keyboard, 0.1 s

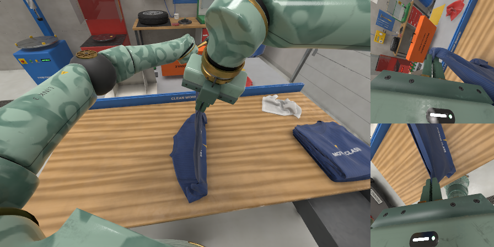R 40 235 290, -15 93 32, 94 24 -25, 3. L 49 275 694, 25 46 85, 26 82 -52, 4. Base. Head 17 46. Camera 1528, 0 72 70, 100 0 0

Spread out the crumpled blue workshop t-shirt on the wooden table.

R> f10 x3 L> f10 x2
